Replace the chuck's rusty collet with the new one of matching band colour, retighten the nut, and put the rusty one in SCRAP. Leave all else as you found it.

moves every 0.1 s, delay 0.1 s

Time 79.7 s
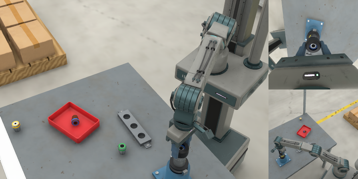C542 R537726427500600500425500434050e571662507

R499500500500558500500
R499500500500555500500
R499500500500544500500
R499500500500532500500
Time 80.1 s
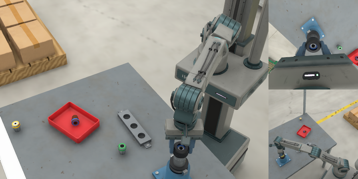C542 R537726427500600500400500509050e575663506

R499500500500521500500e512506494
hold
R499500500500503501500
hold
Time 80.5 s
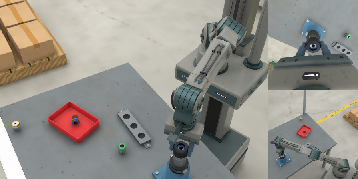C542 R537726427500600500409500541050e578665504

hold
R499500500500500501511
hold
R499500500
